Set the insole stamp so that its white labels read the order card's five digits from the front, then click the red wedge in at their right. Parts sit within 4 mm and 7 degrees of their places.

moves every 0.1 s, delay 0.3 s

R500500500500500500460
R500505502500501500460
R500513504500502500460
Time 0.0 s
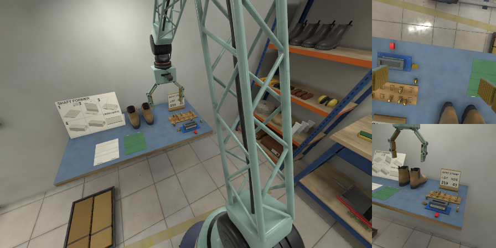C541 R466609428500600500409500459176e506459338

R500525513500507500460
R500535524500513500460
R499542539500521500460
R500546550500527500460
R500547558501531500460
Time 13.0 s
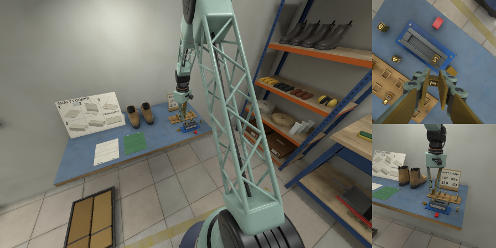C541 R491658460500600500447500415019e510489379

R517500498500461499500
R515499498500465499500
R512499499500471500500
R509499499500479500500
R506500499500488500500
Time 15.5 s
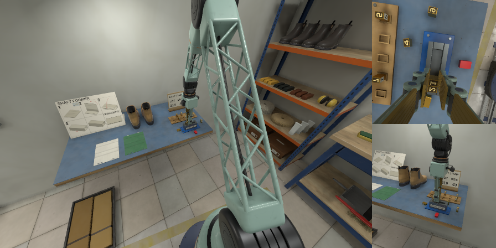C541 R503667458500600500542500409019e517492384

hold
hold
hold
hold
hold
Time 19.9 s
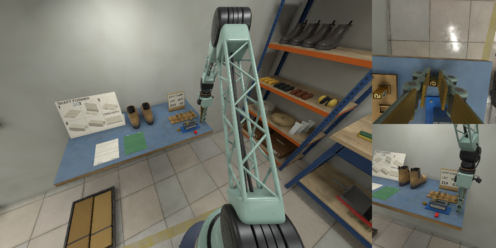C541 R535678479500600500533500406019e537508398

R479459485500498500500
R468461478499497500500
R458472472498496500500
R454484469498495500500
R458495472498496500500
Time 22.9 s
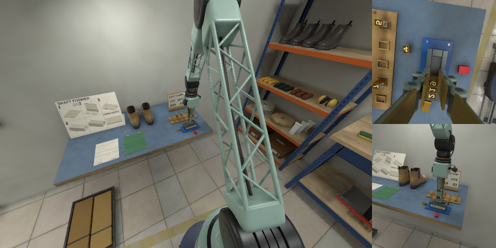C541 R506667459500600500541500409019e519492384

hold
hold
R500498500
R500493500
R500488500
R500484501500502500500
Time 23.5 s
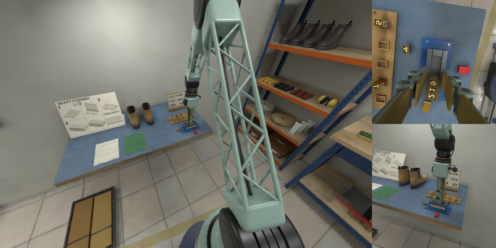C541 R506667459500600500541500409036e519492384

R501486504500508500500
R502493508500516500500
R503500514500526500500
R504501518500535500500
R504500520500540500500
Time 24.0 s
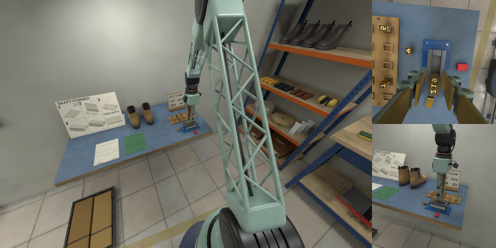C541 R507661460500600500534500406036e519489382

R505500522500542500500
R505505522500542500500
R505510521501542500500
R504516519501539500500
R503521516501532500500
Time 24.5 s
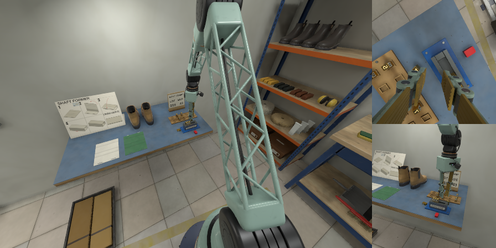C541 R509661470500600499467499405036e521494386

R502520512501523500500
R501514507502513500500
R501506503502506500500
R501502500
hold
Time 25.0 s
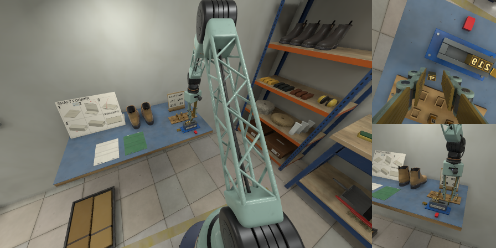C541 R510670479500600499421499439036e522504394

hold
hold
R500503500
R500507500
R500513500
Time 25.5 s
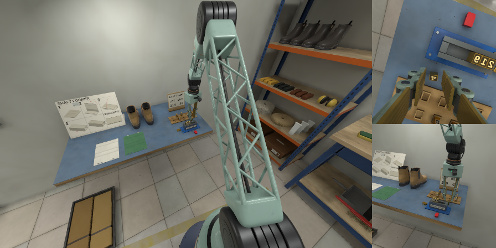C541 R511671479500600500419500441036e522504395

R500517500500499500500
R500515500
R500510500
hold
hold
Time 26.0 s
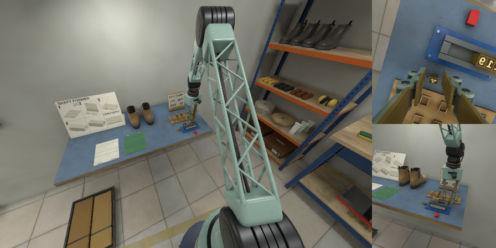C541 R511677479500600500420500441036e522507397

hold
R500500500500500500476
hold
hold
hold
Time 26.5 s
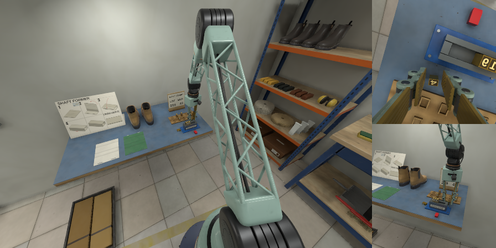C541 R511678479500600500420500441036e521509398

hold
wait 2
R500496500500500500490
R500491499
R500478498500497500500
R500467497500493500500
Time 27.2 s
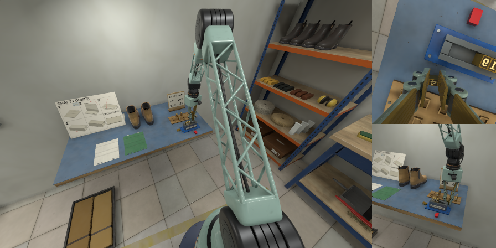C541 R511678479500600500420500441019e521509398

R500459493500485500500
R500461489499477500500
R499472485499468499500
R499484482499461499500
R499495481499458499500
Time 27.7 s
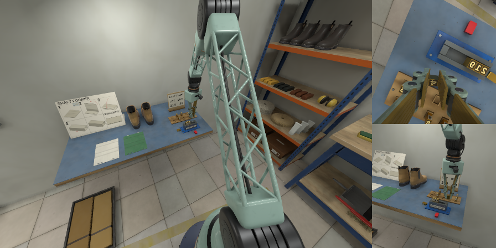C541 R511664477500600501430501428019e522500392

R499498480499458500500
R498500481499459500500
R499500482499461500500
R499499485499467500500
R500500489499475500500
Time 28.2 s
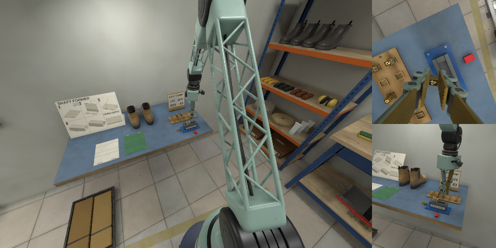C541 R510658467500600501495501400019e522491383

R500501493499485500500
R500500496499493500500
hold
hold
R500500500500500500500
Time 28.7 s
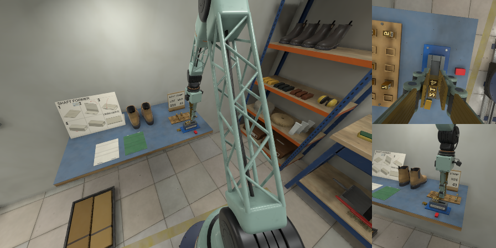C541 R510658461500600501541501409019e522488380

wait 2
R500502501
R500505501
R500510500
R500513500
R499513500
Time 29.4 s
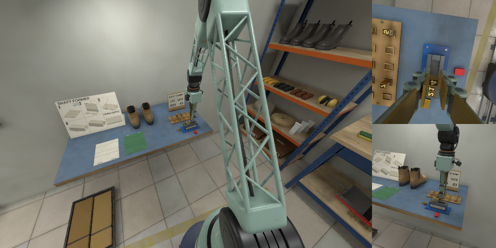C541 R510658461500600500541500409019e522488381

R499511500
R499509499
R499508499
R499507499
R499506500
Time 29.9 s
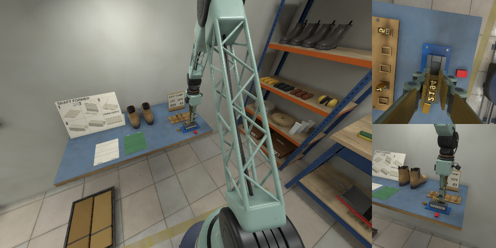C541 R510664461500600500541500409019e521491384

hold
hold
R500501500500500500517
hold
hold
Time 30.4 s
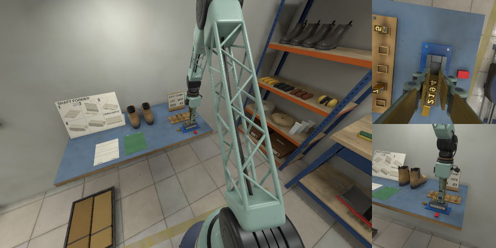C541 R509667461500600500541500409019e521493385

hold
hold
hold
R499499500
R498495500
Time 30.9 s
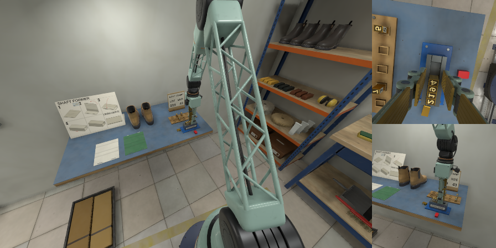C541 R509668461500600500541500409036e521493385

R496491498501500499500
R488486495501501498500
R478484492502503496500
R466489488502504493500
R457496484503504492500
R452501483503505491500
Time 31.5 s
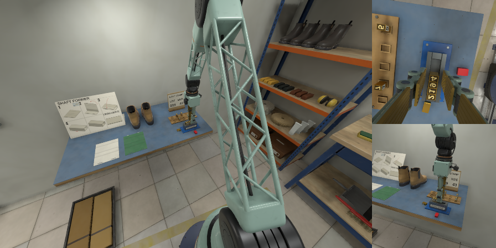C541 R507664460501600501541500409036e519490383

R454502482503505490500
R461510485503505492500
R470519488502504494500
R482525493501502496500
R490527497500501498500
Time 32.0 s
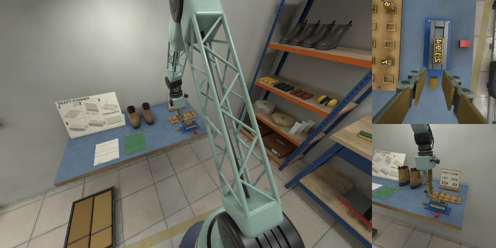C541 R486661452515599506533500406036e499488375

R497521499
R500512500
hold
R500502500
hold
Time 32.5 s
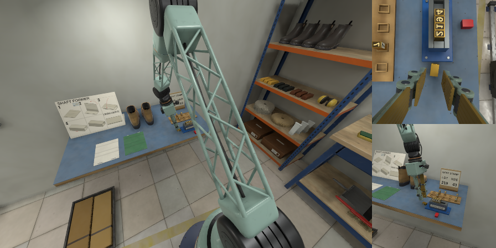C541 R476673448523597507529499404036e486497378

R500500500
hold
R500502500
R500506500
R500512500
